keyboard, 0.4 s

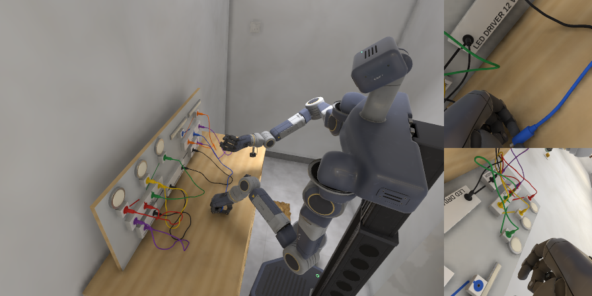R 10 646 941, -93 -19 31, -31 0 -95, 11, tips 17 28 106, 18 66 108, 6 43 74, -10 40 66, -21 39 59. L 12 881 696, -5 99 -13, 94 0 -34, 2, tips 17 -34 107, 18 -58 108, 6 -44 74, -10 -40 66, -21 -39 59. Base. Camera 878, 1 59 80, 100 -2 0

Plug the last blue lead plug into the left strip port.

L> a1 r17 w2 e1 x2 thumb 1 -8 -5 index 2 7 -5 middle 0 0 -4 ring 0 0 -3 little 1 -1 -4
